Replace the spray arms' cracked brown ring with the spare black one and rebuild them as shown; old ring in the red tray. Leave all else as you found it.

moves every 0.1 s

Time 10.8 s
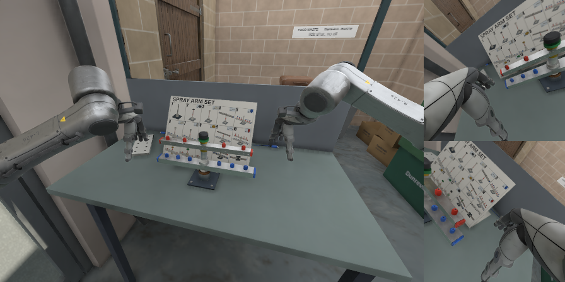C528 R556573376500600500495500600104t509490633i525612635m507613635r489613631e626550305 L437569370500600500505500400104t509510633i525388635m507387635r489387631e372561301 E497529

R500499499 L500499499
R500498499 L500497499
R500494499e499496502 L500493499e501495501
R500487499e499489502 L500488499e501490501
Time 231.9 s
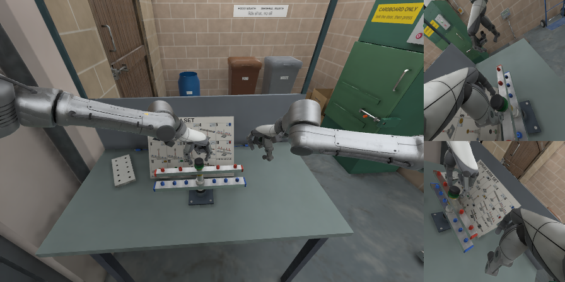C537 R541606374499600500447499585029t515519622i517581623m507547580r489543571e629555303 L485613373499600499409498459029t514480634i516418635m507453580r489457571e396529317 E496537

L500499497500467499500e487519497
L499500497501464499500e484543499
L498500499502461499500
L499499500501454500500
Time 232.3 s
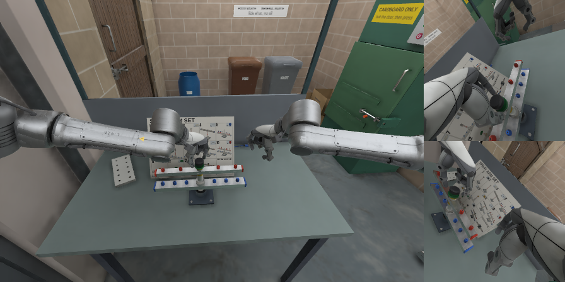C537 R541606374499600500447499585029t515519622i517581623m507547580r489543571e630555303 L485613373500600499444499417029t514480634i516418635m507453580r489457571e391540316 E496537

L501499500501448500500
L501499500501444500500
L500499499501446500500t500499500i500502500e540508518
L499500499501453501500t500496500i500504500
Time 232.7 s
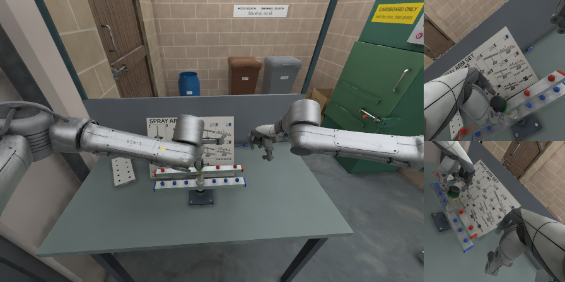C537 R541606374499600500447499585029t515519622i517581623m507547580r489543571e629555303 L485613373502600499518499402028t514480634i516419635m507453580r489457571e401547321 E496537

L498499499500462502500i500504500
L498499498500470502500t500496500i500504500
L498499498500478501500t500497500i500504500
L499500498500486501500t500497500i500504500
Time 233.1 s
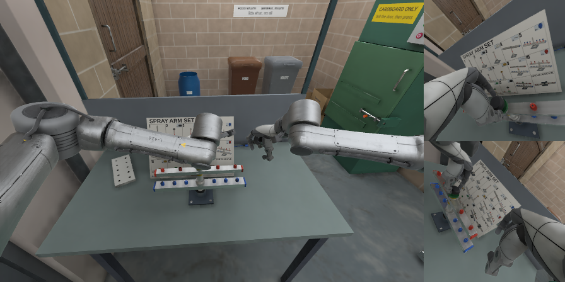C537 R541606374499600500447499585029t515519622i517581623m507547580r489543571e629555303 L484613373501600500555499416021t514476634i516424635m507453580r489457571e412549325 E496537

L499500499500493501500t500501500i500504500
L499499499500497501500i500504500
L499499499500498500500i500504500
Li500504500
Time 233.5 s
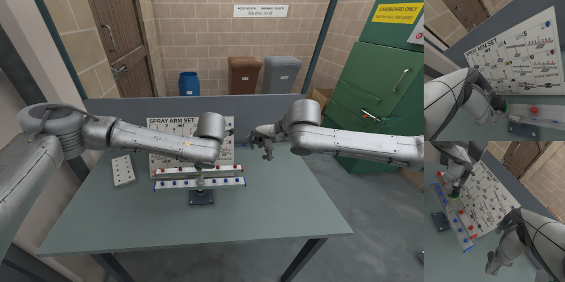C537 R541606374499600500447499585029t515519622i517581623m507547580r489543571e629555303 L484613373501600500559500420020t514477634i516428635m507453580r489457571e414549326 E496537

L499500498500499500500i500504500
L499499498t500497500i500502500
L499499498500504500500t500490499i501508498m500500498r500500498e499495499
L500499499500525500500t501484497i502515496m500500496r500500497
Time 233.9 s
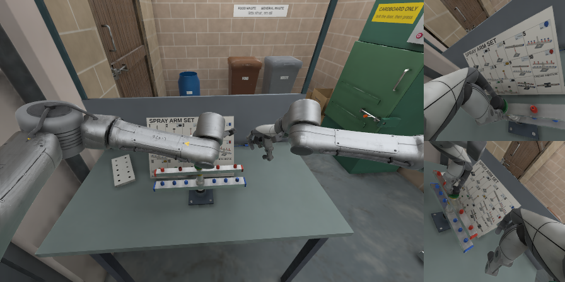C537 R541606374499600500447499585029t515519622i517581623m507547580r489543571e629555303 L485613373500600500555500416017t514474634i516429635m507452579r489457570e414548326 E496537

L500499499500545500500t501484496i503516495r500500497
L499499498500555500500t501483496i503518494m500500497r500500497e456494484
L499499498500557499500t501483496m500500497r500500497
L499499498500557499500t501484496i502518495m500500497r500500497
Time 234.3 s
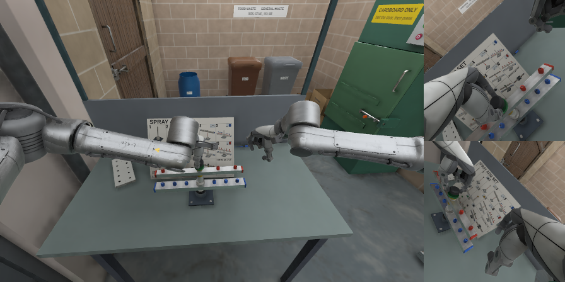C537 R541607374499600500447499585029t515519622i517581623m507547580r489543571e630555303 L485615373499600499478499402016t515473634i516430635m507452574r489456566e398546320 E496537

L499499497500555499500t501484496m500500497r500499497
L499499497499549499500t501484496m500500497r500499497e485480490
L499500497499544499500t501485496m500500497r500499497e500468496
L498499498499540499500t500485496m500500497r500499498
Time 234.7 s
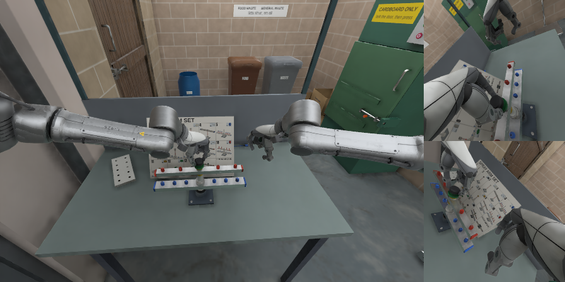C537 R541606374499600500447499585029t515519622i517581623m507547580r489543571e630555303 L485613372499600500420499440016t515472634i516429636m507452570r489455562e392537315 E496537

L498499499499536499500t500485496m500499497r500499498
L498499499499534500500t500486497r500499499e507514506
L498499498499536500500t500485497i503519494r500499499e503545508
L497500499499543500500t500485496i503519494
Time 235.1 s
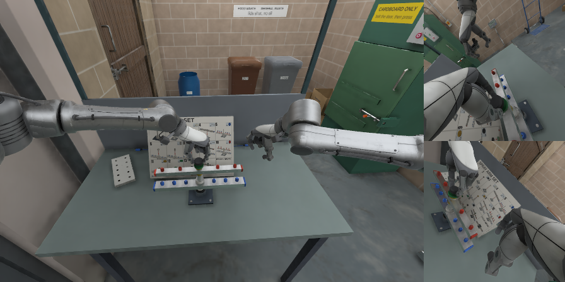C537 R541606374499600500447499585029t515519622i517581623m507547580r489543571e629555303 L485613373499600501401499489016t515472634i516428636m507451568r489454560e393539317 E496537

L497500498499552500500t500485496
L498499498499557500500t500486496
L498499498498557501500t500487497
L498499498498557501500t499487497e564508518
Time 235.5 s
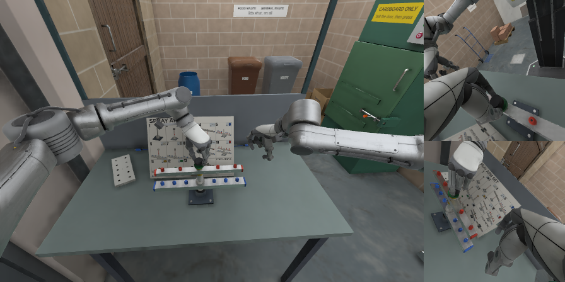C537 R541606374499600500447499585029t515519622i517581623m507547580r489543571e629555303 L485613372500600501424500564016t515472634i516428636m507451568r489454560e409552324 E496537

L498499498499554501500t500490498i503515496e565497515
L497499498499535501500t500496499i501505499
L498499498499514502500t500500499i500499500
L497499498500504502500t500500499
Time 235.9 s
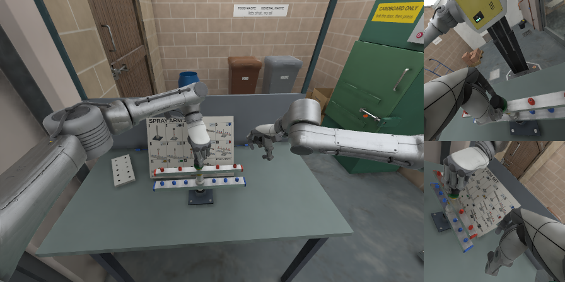C537 R541606374499600500447499585029t515519622i517581623m507547580r489543571e629555303 L484613372500600500457500590018t515473633i516426636m507451568r489454560e425551328 E496537

Lt500501500i500499500
hold
Lt499503501i500498500
Lt499506500i500493499m500501504r500501503
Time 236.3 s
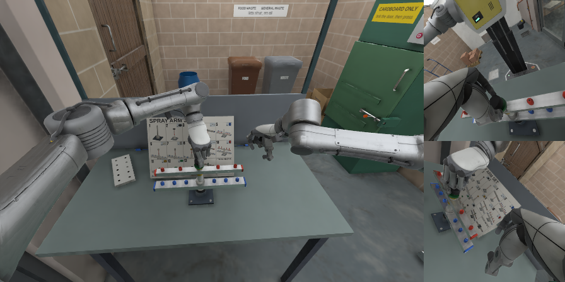C537 R541606374499600500447499585029t515519622i517581623m507547580r489543571e629555303 L484613372500600500457499590021t514475634i516424636m507451568r489454560e426551328 E496537

Lt499507500i501492499m500501506r500502506
Lt499504500i500495500m499500506r500503507
Lm499500506r500501506
Lm500501506r500500505
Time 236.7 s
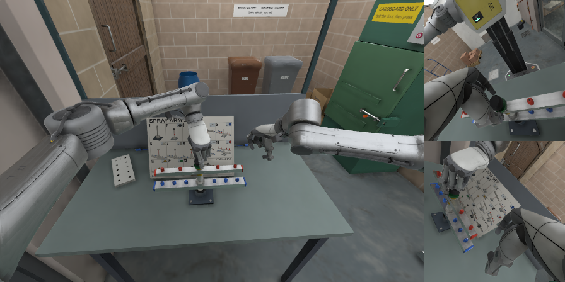C537 R541606374499600500447499585029t515519622i517581623m507547580r489543571e629555303 L484613372499600500457500590030t513481634i516417636m507452576r489456568e426551328 E496537

L499499498500499500500i500501500
L499499498500490500500m500500502r500500502
L499499498500469500500m500500501
L499499499501452499500
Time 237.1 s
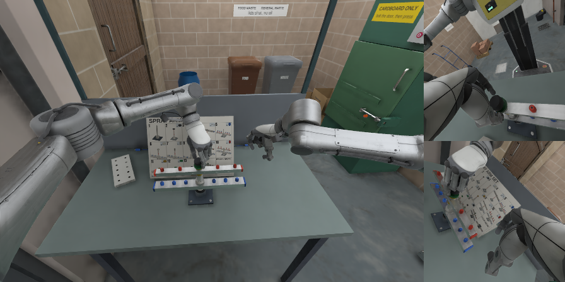C537 R541606374499600500447499585029t515519622i517581623m507547580r489543571e629555303 L484613372498600500433499574029t513481634i516418636m507453580r489456571e419551327 E496537

L498499499501446499500e446492486
L498498499500444499500
L500498499501444499500e457477482
L501499499501447498500e470464484
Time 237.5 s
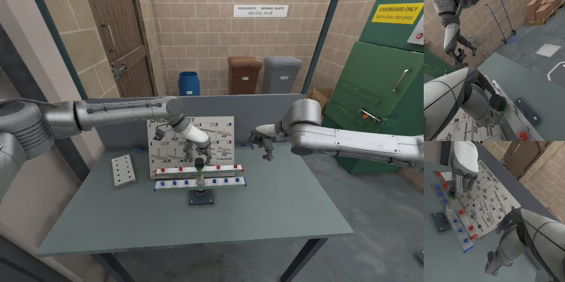C537 R541606374499600500447499585029t515519622i517581623m507547580r489543571e630555303 L485614372498600499400498503029t513481634i516418636m507453580r489456571e399545320 E496537

L500498499501455498500
L499498499501463499500
L500499498501466499500e494484494
L500500498501465499500e487517496
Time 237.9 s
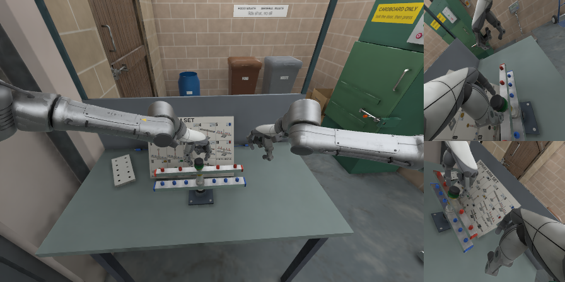C537 R541606374499600500447499585029t515519622i517581623m507547580r489543571e629555303 L485613373498600499414498449029t513481634i516418636m507453580r489456571e394531316 E496537

L500500498501462499500e485542498
L499499500501458499500
L499499500502452500500
L500499500502447500500
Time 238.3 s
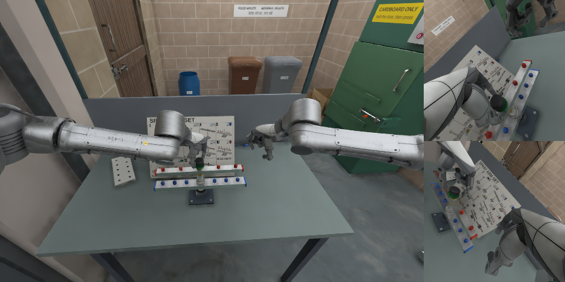C537 R541605374499600500447499585029t515519622i517581623m507547580r489543571e630555303 L485613373500600499463499407029t513481634i516418636m507453580r489456571e392545316 E496537

L500499500501445500500
L500499500501447501500t500498500i500503500
L499499499501454502500t501496500i501506500e541505518
L499499499500462501500i500506500
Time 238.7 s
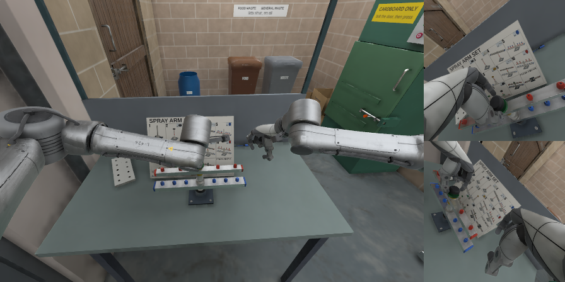C537 R541606374499600500447499585029t515519622i517581623m507547580r489543571e629555303 L485613373501600500533499406024t514478634i516422636m507453580r489456571e405550323 E496537

L498499499500471501500t501496500i500506500
L498499498500478502500t501497500i500506500
L499499498500487501500t501497500i500506500
L499499499500494501500t500501500i500506500
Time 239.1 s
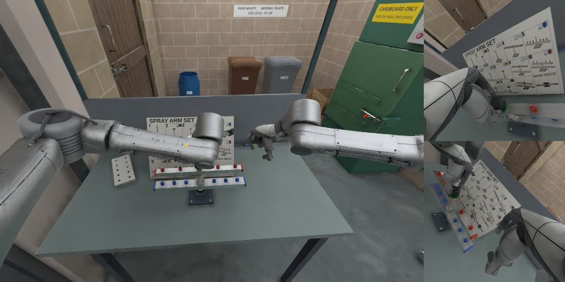C537 R541606374499600500447499585029t515519622i517581623m507547580r489543571e629555303 L484613373501600500557499418019t514476634i516428636m507453580r489456571e413552326 E496537

L499499499500497501500t500499500i500503499
Lt501491498i501508497m500500499r500500499
L500500498500499500500t501484497i502514496m500500496r500500497
L499499498500499500500t501482496i502516495
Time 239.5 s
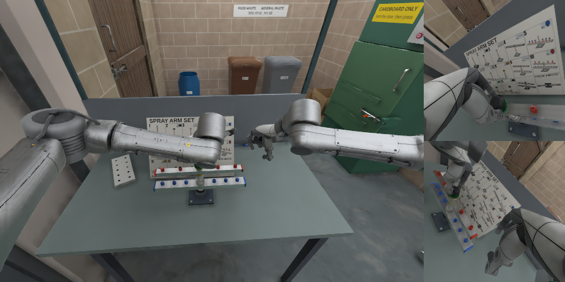C537 R541606374499600500447499585029t515519622i517581623m507547580r489543571e629555303 L485613373500600500559500419017t515474634i517430635m507453577r489456569e414552326 E496537

L499499498500499500500t501483496i502517495m500500497r500500497
L499499499500506500500t501483496m500500497r500500497
L499499499500527500500t501484496m500500497r500500497e479493495
L500499499500546499500t501484496i503517495m500500497r500500497
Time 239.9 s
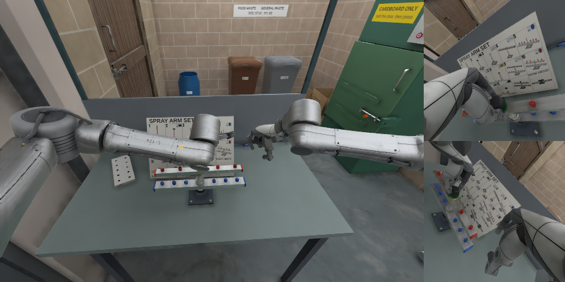C537 R541606374499600500447499585029t515519622i517581623m507547580r489543571e629555303 L484613373499600500537500407016t515474634i516430635m507453573r489456565e410551325 E496537

L499499498500555499500t501484496m500500497r500499497e454493483
L499499498500557499500t501484496m500500497r500499497
L500499498500557499500t501484496m500500497r500499497
L499499497500555499500t501484497m500499497r500499498e473484485
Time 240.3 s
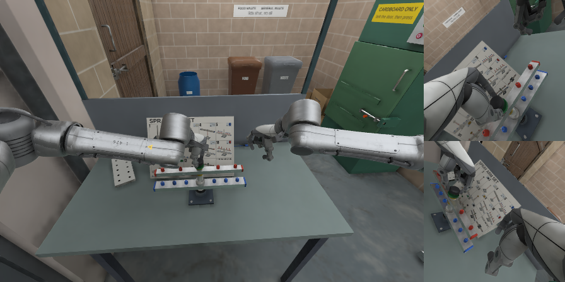C537 R541606374499600500447499585029t515519622i517581623m507547580r489543571e630555303 L485613373499600500457499410016t515473634i517429635m507453569r489455561e394548318 E496537

L499499497499550499500t501484497
L499499497499545499500t500485497m500499499r500499499e500468497
L498499498499541499500t500486496
L498499499500538499500t500486496
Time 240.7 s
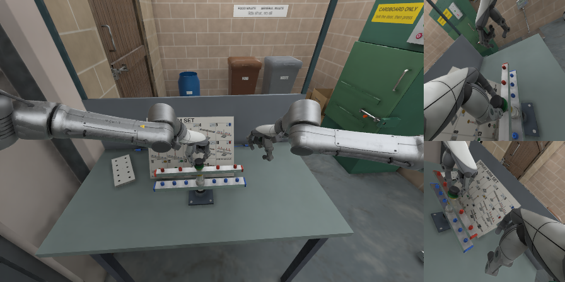C537 R541606374499600500447499585029t515519622i517581623m507547580r489543571e629555303 L485614373499600500411499454016t515472634i516428636m507452568r489454560e392536316 E496537

L498499499500537500500t500486496e509515507
L498499498499539500500t500486496
L497500498499546500500t500485496i503519494
L498499498499551500500t500486497
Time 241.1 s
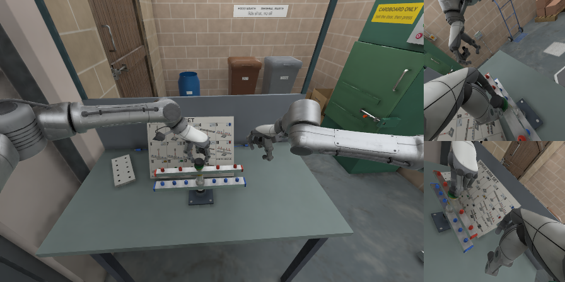C537 R541606374499600500447499585029t515519622i517581623m507547580r489543571e629555303 L485614373499600501401499513016t515472633i517428636m507452568r489454560e396545319 E496537

L498499497499554500500t500487497
L498499497499557501500t500487497e557516520
L497499498499558501500t500487497
L497499498499551501500t500491498i502513497
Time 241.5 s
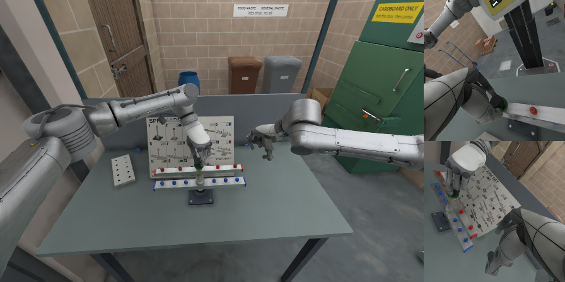C537 R541606374499600500447499585029t515519622i517581623m507547580r489543571e629555303 L485613372501600501442500581016t515472634i517428636m507452568r489454560e416552326 E496537

L497499498499530501500t500498500i500503500
L497499498499511502500t500501500i500499500
hold
L499499498500501501500i501500500
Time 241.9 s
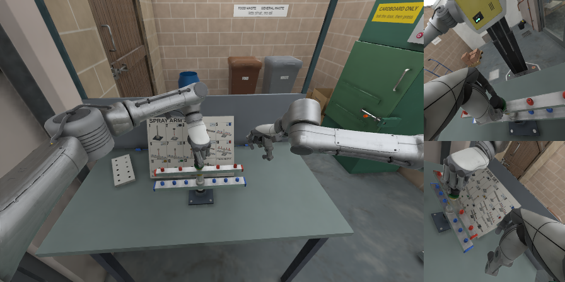C537 R541605374499600500447499585029t515519622i517581623m507547580r489543571e629555303 L484613372500600500457500590019t515474634i516425636m507452568r489454560e425553328 E496537

L500499498t500501500i501500500
Lt499504500i500497500
Lt499508500i500491499m500501504r500502504
Lt499506500i499493499m500502507r500503507
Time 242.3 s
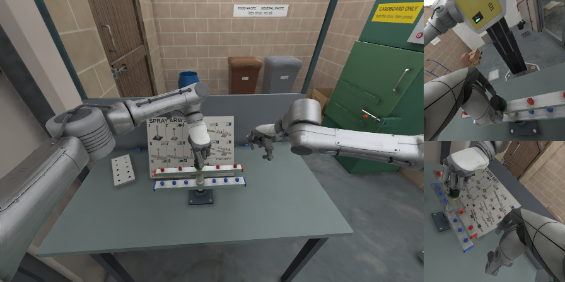C537 R541606374499600500447499585029t515519622i517581623m507547580r489543571e629555303 L484613372500600500458500591027t514479634i517420635m507453570r489455563e426553328 E496537

Lm500502508r500503507
Lm499500507r500500506
L499499498501499500500m499499505e502497500
L499499498501491500500r500500503e495498500
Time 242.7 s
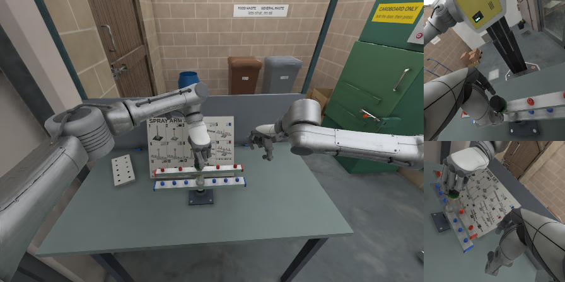C537 R541606374499600500447499585029t515519622i517581623m507547580r489543571e629555303 L485614372499600500456499590029t513481634i516418635m506453579r489456570e425553328 E496537

L499499499500471500500
L499499499500454499500r500500501e454499490
L498498499500446499500
L498498498501444499500e447488483
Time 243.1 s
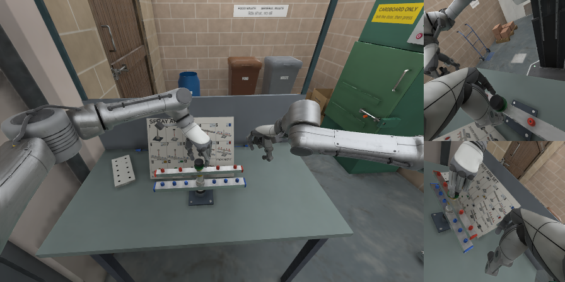C537 R541606374499600500447499585029t515519622i517581623m507547580r489543571e630555303 L485614372498600500410498544030t513481634i516417635m506453580r489457571e409551324 E496537

L500500498501443499500m500500501
L501498499501446499500e468467484
L501498499501454498500e483460488
L500498499501461498500
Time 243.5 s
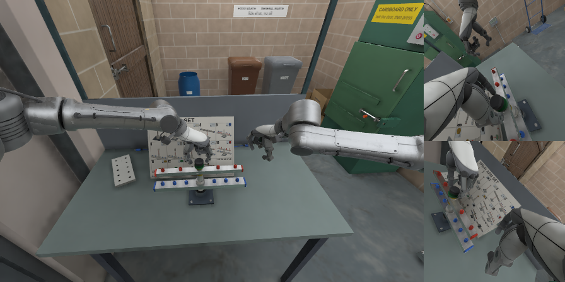C537 R541606374499600500447499585029t515519622i517581623m507547580r489543571e630555303 L485614373498600499404498472030t513481634i516417635m506453580r489456571e395537318 E496537

L499499498501465499500e493486494
L500499498501464499500e487521496
L500500498501461499500e486546498
L498500500501456499500
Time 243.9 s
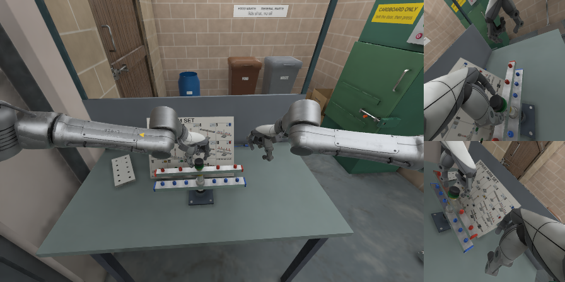C537 R541606374499600500447499585029t515519622i517581623m507547580r489543571e630555303 L485614372499600498432498426030t513481634i516417635m506453580r489456571e390542315 E496537

L499499500501450500500
L501498500502446500500
L501498500502445500500e535514518
L500499500501447501500t500498500i500502500
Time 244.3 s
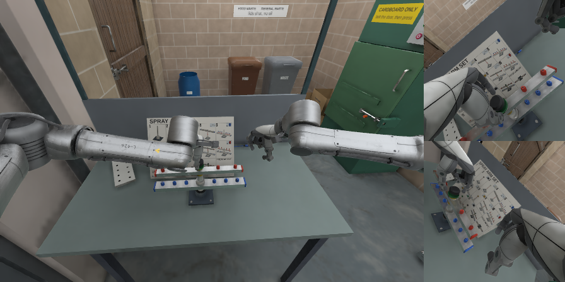C537 R541606374499600500447499585029t515519622i517581623m507547580r489543571e629555303 L485614373501600499504499400029t513481634i516418635m506453580r489456571e397552320 E496537

L499499499500455501500t501496500i500504500
L499499499500464502500t501496500i500504500e534506512
L498499499500472502500t501496500i500504500
L499498498501479501500t501497500i500504500
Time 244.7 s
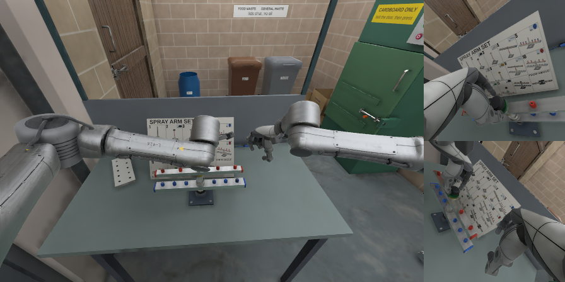C537 R541607374499600500447499585029t515519622i517581623m507547580r489543571e629555303 L485615373501600499551499414023t514476634i516422635m506453580r489456571e410555325 E496537

L499499498500487501500t501497500i500504500
L499499499500494501500t501497500i500504500
L499499499500497501500t500501500i500504500
Lt500502500i500504500
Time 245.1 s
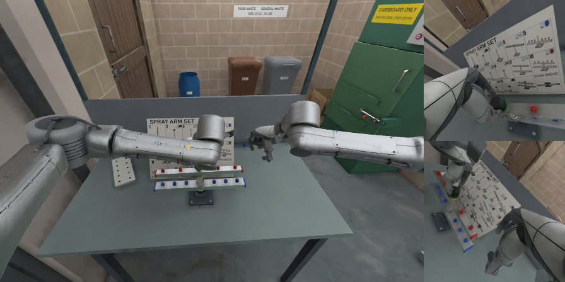C537 R541607374499600500447499585029t515519622i517581623m507547580r489543571e629555303 L484615373500600500559500419020t514476634i517426635m506453580r489456571e414556326 E496537

L499499499500499500500i500504500
L499499499500499500500i500504500
L499499499500499500500t500495499i500504499m500500499
L500499499500508500500t501490499i501508498m500500497r500500497e495497499
